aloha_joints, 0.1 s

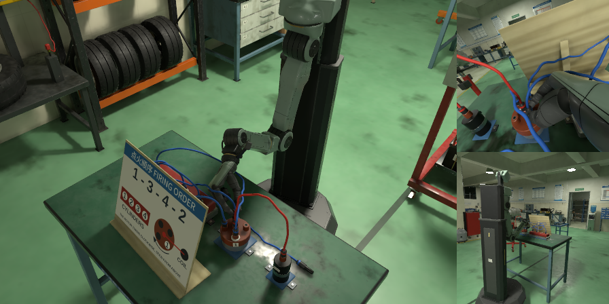R joints 15 8 119 25 -71 41, 666 -4 920, 43 66 -62, 84 -54 1, 2, tips 20 42 149, 22 72 151, 8 54 75, -14 52 67. Torso joints 553. Base. Camera 1470 389 1920, -68 -35 -64, -45 90 -1
[0.254, 0.142, 2.074, 0.444, -1.243, 0.718, 0.02, 0.020, 0.042, 0.149, 0.022, 0.072, 0.151, 0.008, 0.054, 0.075, -0.014, 0.052, 0.067, 0.553, 0.000, 0.000, 0.000]

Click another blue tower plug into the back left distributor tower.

[0.253, 0.136, 2.064, 0.444, -1.232, 0.712, 0.00, 0.021, 0.062, 0.142, 0.025, 0.049, 0.143, 0.008, 0.054, 0.076, -0.014, 0.052, 0.067, 0.553, 0.000, 0.000, 0.000]
